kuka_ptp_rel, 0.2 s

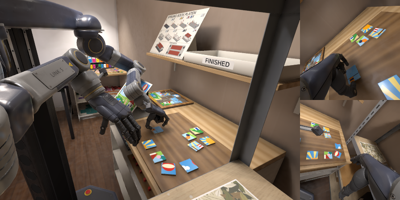R joints 32 77 -95 136 40 -103 98, 343 -81 174, 0 0 -100, 100 0 0, 96, tips 15 -12 123, 21 106 124, 4 106 125, -13 107 122, -28 104 102. L joints 55 58 -116 114 15 -96 110, 403 208 30, 0 0 -100, -77 -64 0, 36, tips 15 -12 112, 15 -82 113, 6 -43 74, -10 -40 66, -21 -39 59. Torso joints 624. Base. Camera 535 -444 458, -23 89 -39, 97 26 1

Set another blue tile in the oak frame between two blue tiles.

L: PTP_REL {A1 0.10, A2 0.03, A3 -0.06, A4 -0.05, A5 -0.01, A6 0.14, A7 -0.03}
L: GRIP(36.4)
